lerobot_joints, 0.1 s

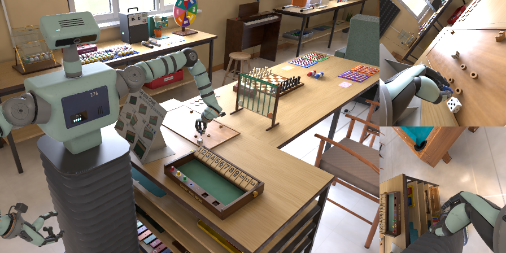R joints 32 78 -33 94 147 -84 88, 420 -292 262, -33 90 -27, 53 -6 -85, 28, tips 13 11 104, 13 67 105, 5 37 62. L joints 45 102 -108 93 -98 72 -29, 97 618 68, 1 0 -100, 100 -4 1, 6, tips 13 -29 104, 20 -49 105, 5 -48 104. Torso joints 333. Base. Camera 1163 -469 973, -63 59 -50, 68 73 1
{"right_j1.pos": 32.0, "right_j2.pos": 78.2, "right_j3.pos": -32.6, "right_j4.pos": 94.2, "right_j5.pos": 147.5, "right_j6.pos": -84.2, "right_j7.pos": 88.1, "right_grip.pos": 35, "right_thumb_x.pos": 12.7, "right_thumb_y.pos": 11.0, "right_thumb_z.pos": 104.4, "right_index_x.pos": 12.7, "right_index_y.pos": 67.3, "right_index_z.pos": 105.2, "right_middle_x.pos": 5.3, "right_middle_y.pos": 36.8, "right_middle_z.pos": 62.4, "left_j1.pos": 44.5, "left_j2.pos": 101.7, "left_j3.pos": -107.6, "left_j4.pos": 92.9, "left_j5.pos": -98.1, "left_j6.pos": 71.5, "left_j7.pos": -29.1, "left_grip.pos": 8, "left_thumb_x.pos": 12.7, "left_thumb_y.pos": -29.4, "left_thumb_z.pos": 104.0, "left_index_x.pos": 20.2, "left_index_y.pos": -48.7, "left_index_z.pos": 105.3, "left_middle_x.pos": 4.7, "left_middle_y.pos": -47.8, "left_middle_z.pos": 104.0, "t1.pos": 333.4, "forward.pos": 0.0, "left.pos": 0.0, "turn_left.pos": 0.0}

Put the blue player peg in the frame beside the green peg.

{"right_j1.pos": 32.2, "right_j2.pos": 78.0, "right_j3.pos": -32.7, "right_j4.pos": 94.0, "right_j5.pos": 147.4, "right_j6.pos": -84.4, "right_j7.pos": 88.1, "right_grip.pos": 35, "right_thumb_x.pos": 12.9, "right_thumb_y.pos": 11.2, "right_thumb_z.pos": 104.4, "right_index_x.pos": 12.6, "right_index_y.pos": 67.1, "right_index_z.pos": 105.2, "right_middle_x.pos": 5.3, "right_middle_y.pos": 36.8, "right_middle_z.pos": 62.5, "left_j1.pos": 49.4, "left_j2.pos": 104.8, "left_j3.pos": -105.1, "left_j4.pos": 102.8, "left_j5.pos": -107.7, "left_j6.pos": 79.2, "left_j7.pos": -25.9, "left_grip.pos": 0, "left_thumb_x.pos": 13.8, "left_thumb_y.pos": -37.6, "left_thumb_z.pos": 101.5, "left_index_x.pos": 19.0, "left_index_y.pos": -42.8, "left_index_z.pos": 103.3, "left_middle_x.pos": 4.6, "left_middle_y.pos": -44.8, "left_middle_z.pos": 102.7, "t1.pos": 333.4, "forward.pos": 0.0, "left.pos": 0.0, "turn_left.pos": 0.0}
